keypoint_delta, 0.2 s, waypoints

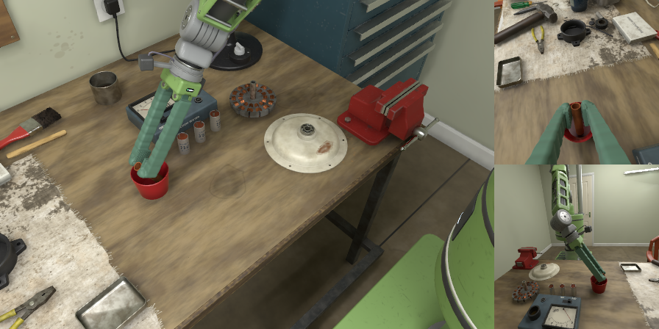R -218 683 605, -45 83 -34, -60 0 80, 20. Camera 775, 0 75 66, 100 -1 0

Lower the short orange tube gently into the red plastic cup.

R501511500494500505500499497
